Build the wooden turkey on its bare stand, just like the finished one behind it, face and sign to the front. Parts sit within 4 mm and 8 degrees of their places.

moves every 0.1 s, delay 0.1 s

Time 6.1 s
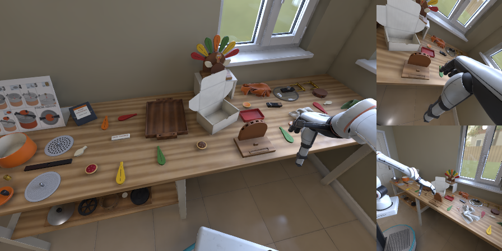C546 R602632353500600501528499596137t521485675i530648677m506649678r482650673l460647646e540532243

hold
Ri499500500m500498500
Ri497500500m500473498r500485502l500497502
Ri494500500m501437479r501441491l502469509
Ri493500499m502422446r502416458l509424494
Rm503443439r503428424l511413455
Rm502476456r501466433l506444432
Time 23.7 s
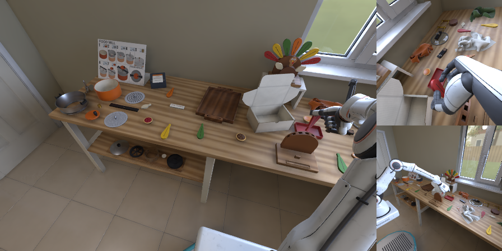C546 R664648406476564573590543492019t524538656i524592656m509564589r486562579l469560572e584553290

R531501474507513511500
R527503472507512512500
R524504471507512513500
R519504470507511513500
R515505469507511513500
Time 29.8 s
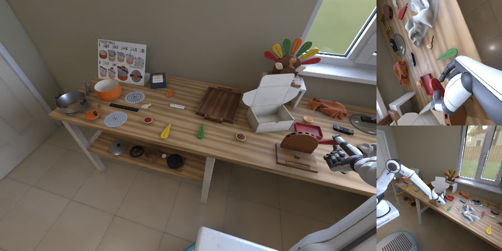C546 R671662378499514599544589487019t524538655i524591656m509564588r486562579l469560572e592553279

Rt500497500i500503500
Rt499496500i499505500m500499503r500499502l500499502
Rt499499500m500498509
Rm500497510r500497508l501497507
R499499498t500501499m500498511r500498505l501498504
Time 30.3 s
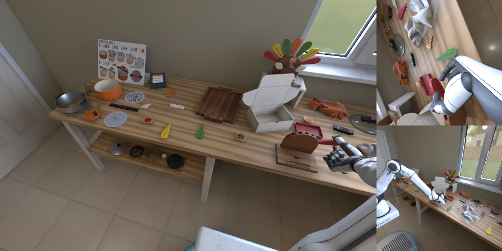C546 R671663379499514599544589487025t523534655i524598656m509562594r486560581l468559574e592553279

R499498491m500500508r500498509l501498508
R498496483m500501506r500499507
R495495480499498500500r500499507l501499506
R488495483497496501500r500500503
R473493493494492502500m500500501r500500501
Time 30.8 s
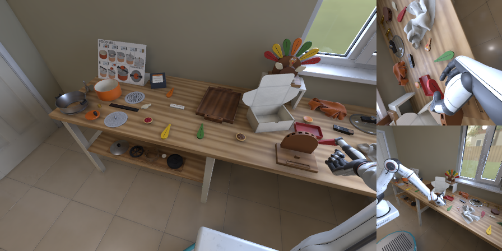C546 R670662372498516599544589487025t524534654i524598656m509562605r486557593l470555584e590550275

R456493504492488502500t500498500i500503500
R448493510490486502500t499497502i499504502
R447494511489485502500
R448493514489484501500
R448494516489485500500
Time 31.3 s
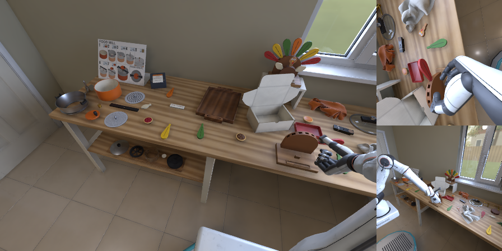C546 R645659374476531592545588482029t523531656i523602658m509562605r486558593l470555584e578543274

R448494517489486500500
R448494518489486500500
R448494520488486500500
R448495521488487499500
R448495523488488498500
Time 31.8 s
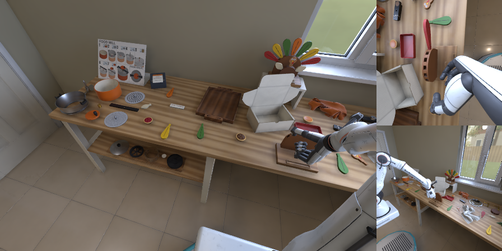C546 R616658383456550575550583475030t523531656i523602658m509562605r486558593l470555584e568540277

R448496523489489498500
R448497523489490497500
R448498522489491496500
R448499522489492495500
R447500522489493494500
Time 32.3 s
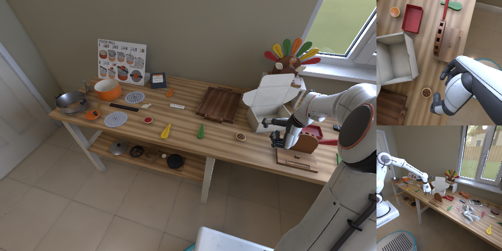C546 R588657394449567554561572467030t523531656i523602658m509562605r486558593l470555584e559541285

R447501521490494494500
R447501521491494493500
R447503520492495492500
R446504519492496491500
R446504517493496491500
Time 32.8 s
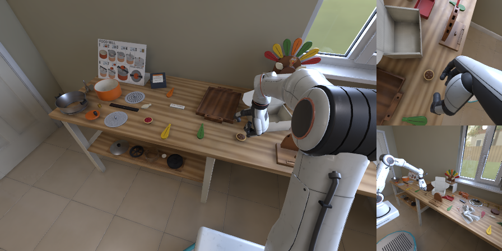C546 R560660404456583535574556462030t523531656i523602658m509562605r486558593l470555584e549547298

R445505516494496490500
R445506514495497490500
R445507513497498489500
R445508511498498489500
R445509509499498489500
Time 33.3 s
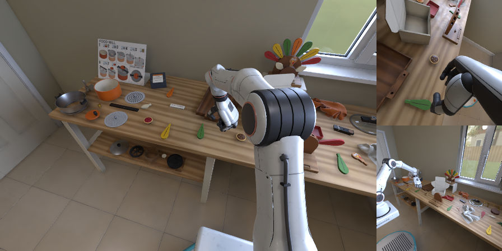C546 R531663412473593524585535461030t523531656i523602658m509562605r486558593l470555584e532558310

R444510507500498488500
R444511505501499488500
R444512503502499488500
R445513501503498489500
R445514498504498489500
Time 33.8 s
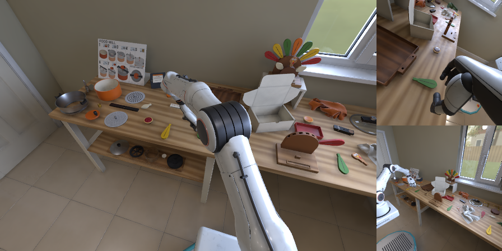C546 R501670415495597523592514463030t523531656i523602658m509562605r486558593l470555584e511577318

R446514496506498490500
R446514493507498490500
R446515491508497490500
R448515489509497491500
R452514487510497493500
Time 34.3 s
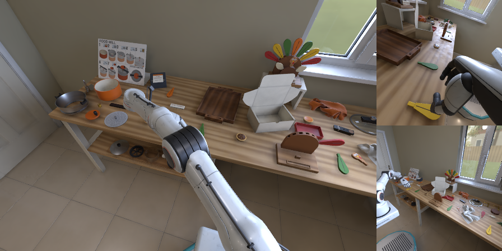C546 R472677412514593535594499467030t523531656i523602658m509562605r486558593l470555584e491601316

R461511488509497495500
R472508490507497496500
R485505495504498498500
R496501498
hold
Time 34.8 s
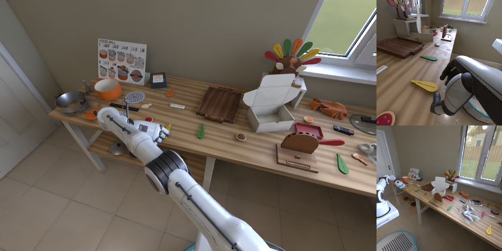C546 R457682408520586546595494469030t523531656i523602658m509562605r486558593l470555584e483613311

hold
hold
hold
R502499499
R504499499
hold
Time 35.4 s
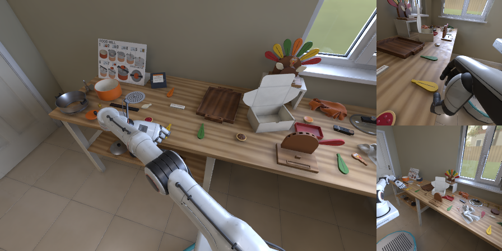C546 R457682408519587546595495470030t523531656i523602658m509562605r486558593l470555584e483612311

hold
hold
R507507505
R513514512
R515518514
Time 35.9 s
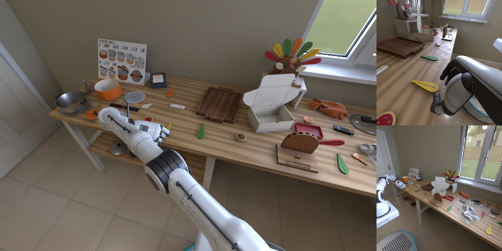C546 R459684410519587546595495470030t523531656i523602658m509562605r486558593l470555584e484615313

R512516511
R508515505
R503512501
R500509499e500528499
R500507498e501529498
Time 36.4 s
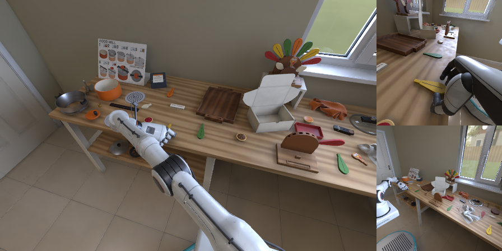C546 R463692415519587546595495470030t523531656i523602658m509562605r486558593l470555584e486627314

R501504498e501518499
Rt500499501e499507499
Rt500498501
hold
R503501498t500503500i500498498
R503498498t500503499i501496498e498489501
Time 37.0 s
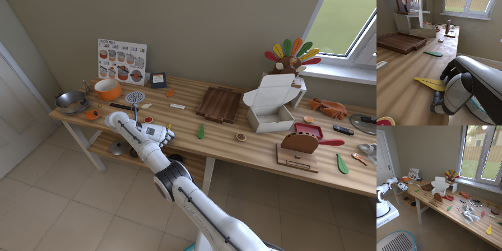C546 R462693415519587546595496470028t524533655i523602658m509562605r486558593l470555584e486632314

R503496498i501496498e500478502
R503495497t500502499i500496499
Rt501505500i501495500
hold
Ri501495500
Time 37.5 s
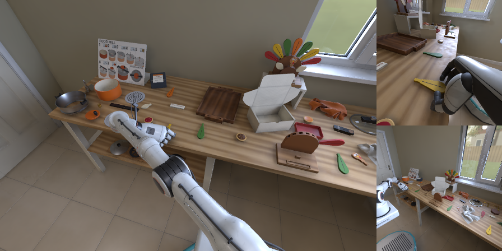C546 R463692415519587546595495470020t524538655i524595656m509562605r486558593l470555584e486625314

Rt500497500i500499500
Rt500502498i501495498m500500498r500500499l500500499
Rt500508497i501491496m500499495r500500496l501500496
Rt501514495i502486494
Rm500500495r500500496l501501496
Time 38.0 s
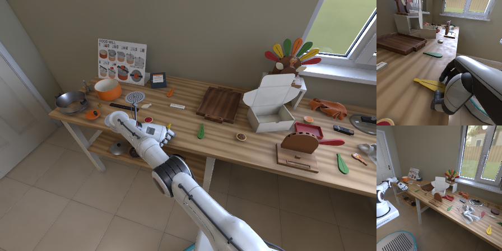C546 R463692415519587546595495470019t524538655i524593656m509561601r486557590l470555581e486625314

Rm500500495r500500496l501501496
Rr500500496
Rm500500496r500501496l500501497
Rt501515495m500500496r499501496l500501497
hold
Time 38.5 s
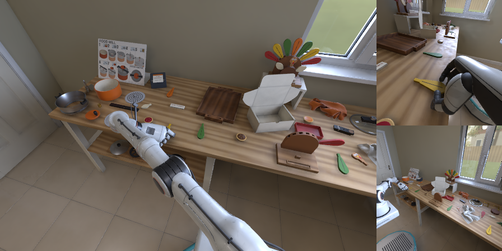C546 R463692415519587546595495470019t524538655i524593656m509562595r486558585l470557576e486625314

Rm500500496r499501496l500501497
hold
R502499498m500501497l500501498
Rm500502498r500502498l500501499
R502494498
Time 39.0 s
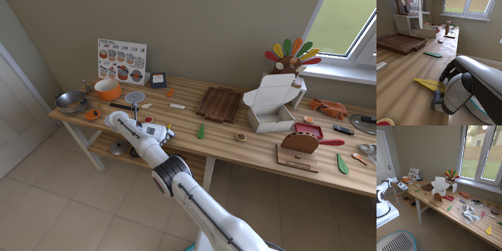C546 R463692415519587546595495470019t524538655i524593656m509563590r486559581l469559573e486624314

R501487498
R504480499500502501500
R510478501500505503500
R520480504499508506500
R530482507498512509500
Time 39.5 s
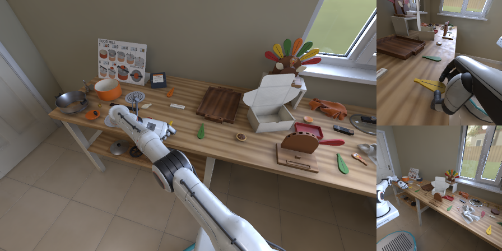C546 R467684416518588545593499464020t524538655i524593656m509564589r486560580l469559573e488615316

R536484509498514511500
R537485509498515512500
R537484508499515512500
R538484508499515512500
R538484507499515512500
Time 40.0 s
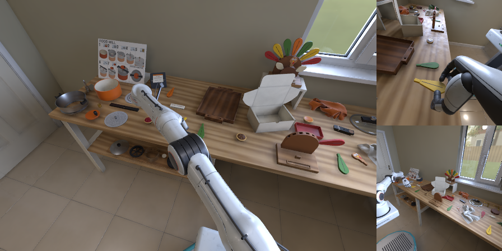C546 R486676421510592538578517439020t524538655i524593656m509564589r486560580l469559573e501604324

R538485506498515511500
R538484506498515511500
R539484505499515512500
R540484504500515512500
R539484503500515511500
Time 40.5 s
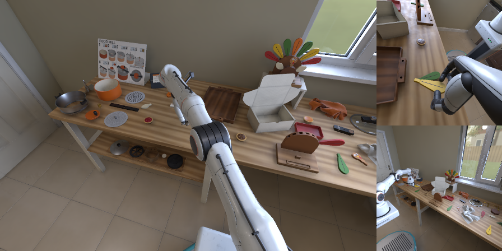C546 R505669425500594535552530420020t524538655i524593656m509564589r486560580l469559573e517596329

R540484503499515511500
R539485502499515512500
R540484502500515512500
R540484500500515511500
R541484499500515511500
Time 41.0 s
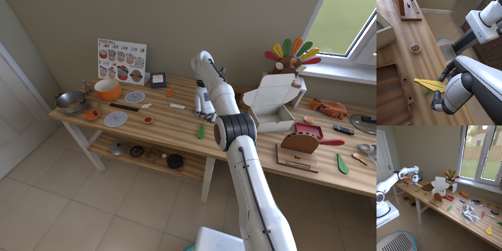C546 R526660427490593536520537409020t524538655i524593656m509564589r486560580l469559573e534590331

R541484499500515512500
R541484498500515512500
R541484497501515512500
R541484496501514512500
R541484495501514512500
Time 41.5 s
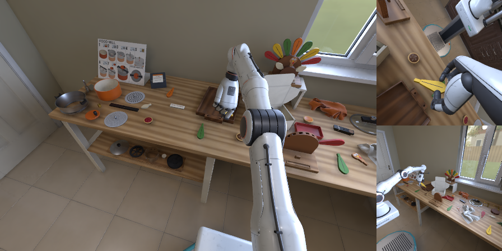C546 R548652427480589540485538409020t524538655i524593656m509564589r486560580l469559573e551585329

R541485495501515512500
R541484494501515512500
R541484492501514512500
R542485491501515512500
R541486491501515512500
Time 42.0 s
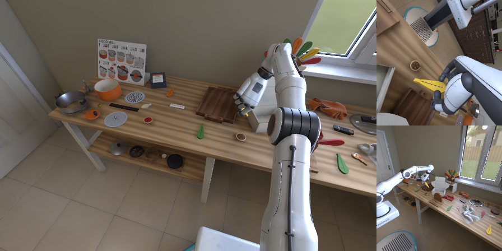C546 R569644424473583548452532418020t524538655i524593656m509564589r486560580l469559573e568581324

R541485490501514512500
R541486489501514512500
R541486488502514512500
R541487487502514512500
R541487487502514512500
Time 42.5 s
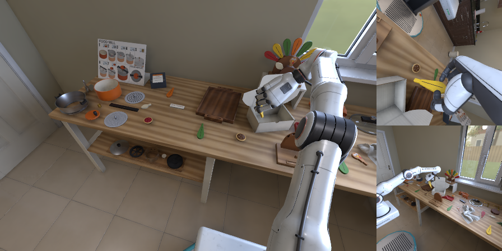C546 R591636420469576558426519435020t524538655i524593656m509564589r486560580l469559573e582580316

R541488486502514512500
R540488484502514513500
R540489483502514513500
R540491483502514513500
R540492482502514512500
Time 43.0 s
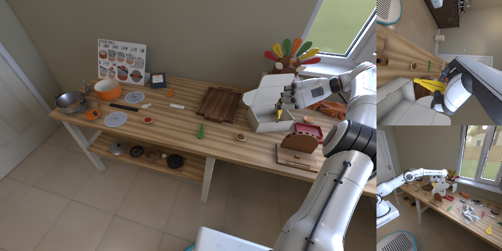C546 R614630412468566568409500458020t524538655i524593656m509564589r486560580l469559573e595580307

R540492481503514512500
R540493480503513513500
R540495479503513513500
R540498478503513513500
R538498477503513513500
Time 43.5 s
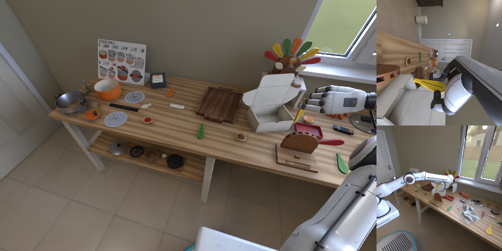C546 R636626402471555578404478481020t524538655i524593656m509564589r486560580l469559573e606582297

R538501477503513514500
R537502476503513514500
R536505476503513514500
R535507475504513514500
R533512476504513513500
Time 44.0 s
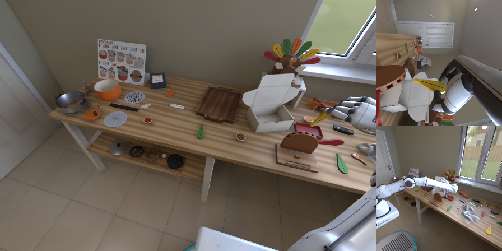C546 R657628390477544587412453501020t524538655i524593656m509564589r486560580l469559573e615587288

R531514476504512514500
R528517477504512514500
R526519479503511514500
R516518484503509511500
R505517491502506507500
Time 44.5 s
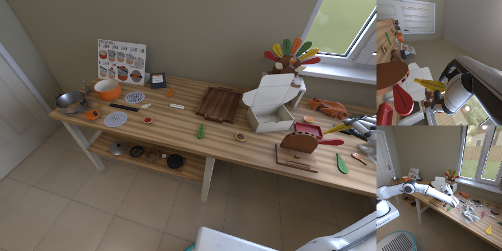C546 R672637379485534593429431514020t524538655i524593656m509564589r486560580l469559573e621594280

R498512497501503503500
R497505499500501501500t500515494i502487495r500501499
hold
hold
hold
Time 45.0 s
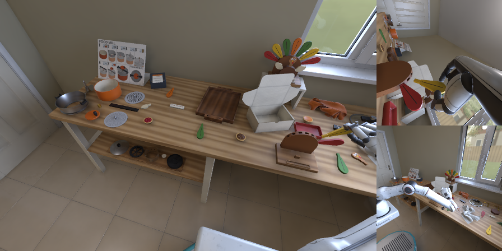C546 R672641379487532594432429515019t523538655i524593657m509564589r486561579l469559572e622594280

hold
hold
R497499501
R496499501
hold
hold
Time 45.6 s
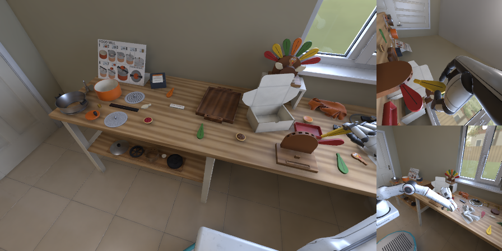C546 R671641379487533594431429515019t523538655i524593657m509564589r486561579l469559572e622594280

hold
R495504499
R491509499
R491509500
R493505501
R494503501
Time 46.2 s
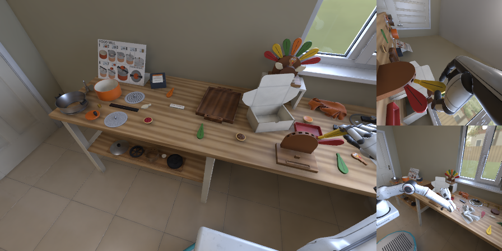C546 R669644379487532594432429515019t523538655i524593657m509564589r486561579l469559572e621593281

R495503500
hold
R498500500500499500500
hold
hold
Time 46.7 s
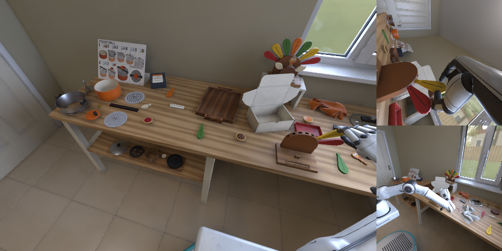C546 R668646380486533594432429515019t523538655i524593657m509564589r486561579l469559572e621594281

R496500499500501500500
R493502500499502501500
R492504501
R493505501498501500500
R494504501498502500500
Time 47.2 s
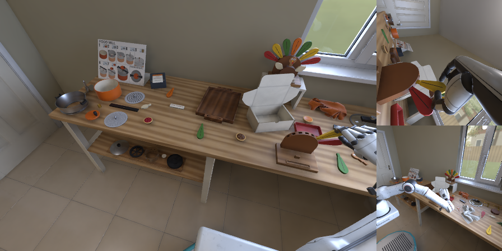C546 R666648380487533593433428517019t523538655i524594657m509564589r486561579l469559572e620591281

R494502500t502511496i502490497
R496502499t501504499i501496499
R499501499t500499500i500501500
R500502500t500498500
R500502500t499497500i499502500
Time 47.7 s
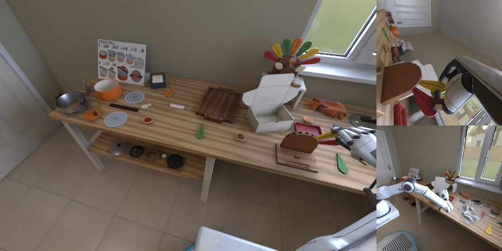C546 R665649380489535593433428519020t523538655i524594657m509564589r486561579l469559572e620590281

R499500499t499497500i499503500
Rt499497500i499504500
hold
Rt501500500m500499507r500499502l500500504
R499498498m500499508r500497509l500499505
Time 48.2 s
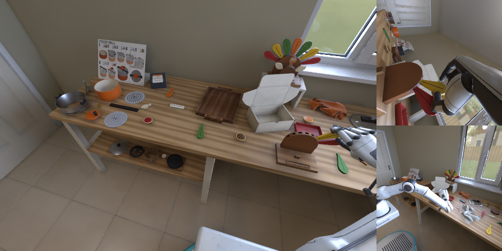C546 R665650380489535593433428519026t522534655i523598657m509564589r486561579l469559573e620590281

R498497491m500500508r500498506l501497509
R498494482m500500508r500499504l501498505
R499487475i500500499m500499508r500497505
R500478475499500501500r500497505l501500502
R500465485
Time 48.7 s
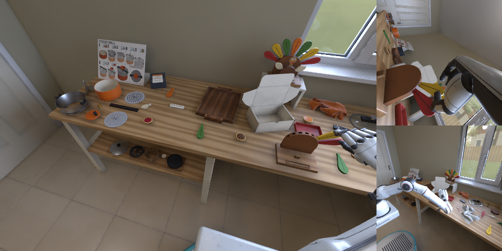C546 R665646372490535593433428519024t523535655i524598656m509562603r486556589l469557581e619584276

R499456496t500497500i500502500m500500501r500500502l500500502
R499458504500499499500t500496502i499504502r500501502l500500502
R499468506
R499482504r500501502l501499501
Rl501499501
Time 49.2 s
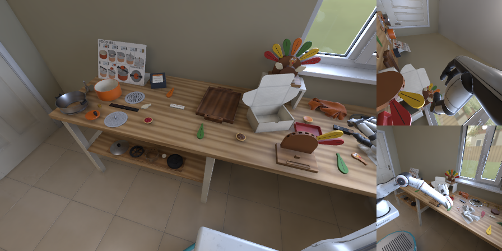C546 R665628372489536593433429520030t523531656i523602658m509562605r486556593l469556584e614574275

hold
R499499499501500500500
hold
B502496500
B506489500
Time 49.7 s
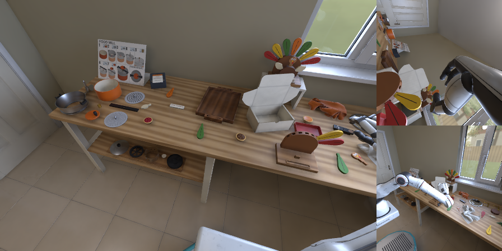C546 R665627372489535593433428519030t523531657i523602658m509562605r486557594l470555585e615575275

B510480500
B513472501
B517465501
B520459501
B523454501
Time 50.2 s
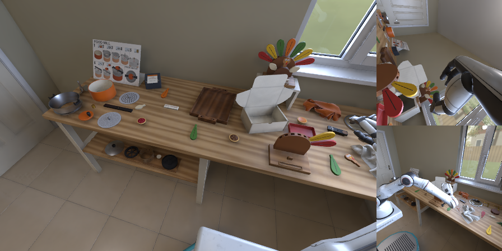C546 R666627372489535593433428519030t523531657i523602658m509562605r486557594l470555585e617575276

B525448501
B527444501
B529441501
B530438501
B531437501
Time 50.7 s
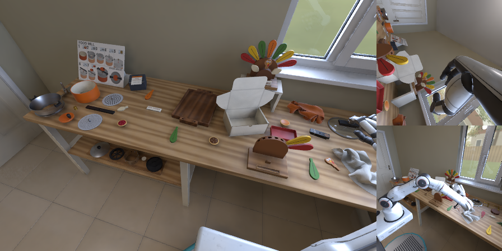C546 R665627372489535593433428519030t523531657i523602658m509562605r486557594l470555585e618575276

B531437501
B530438501
B529440501
B527444501
B526448501
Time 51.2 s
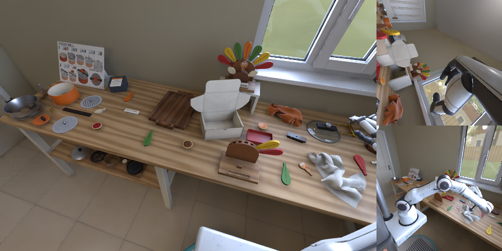C546 R665627372489535593433428519030t523531657i523602658m509562605r486557594l470555585e617575276

B523452501
B520458501
B517464501
B514471500
B511479500
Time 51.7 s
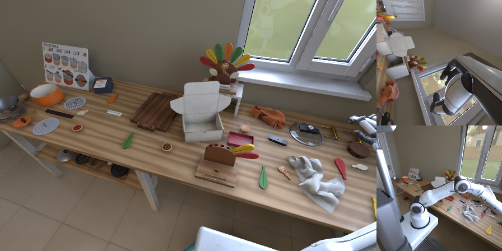C546 R665627372489535593433428519030t523531657i523602658m509562605r486557594l470555585e615575275

B507487500
hold
hold
hold
hold
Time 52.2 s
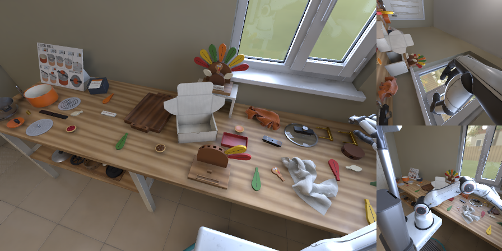C546 R665627372489535593433428519030t523531657i523602658m509562605r486557594l470555585e614575275

hold
R497502498500498496500
R493506497499496491500
R491509497498494487500
R490511496498492485500
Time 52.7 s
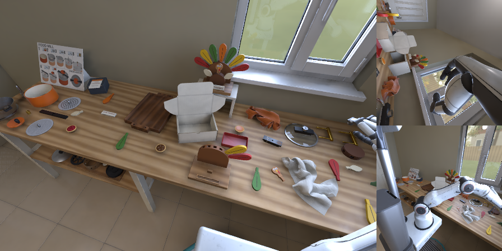C546 R664629371489537592426435517030t523531657i523602658m509562605r486557594l470555585e614575275

R490512495498491484500
R490513495498490484500
R491512496499489484500
R491512496499489484500
R492512495498489484500
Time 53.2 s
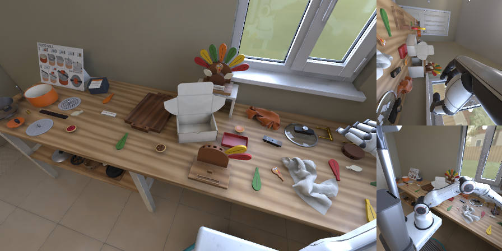C546 R659637369485543589408460504030t523531657i523602658m509562605r486557594l470555585e614576277

R492512494498489485500
R493512494498488485500
R493512495499488485500
R494511496499488486500
R495511495498488486500
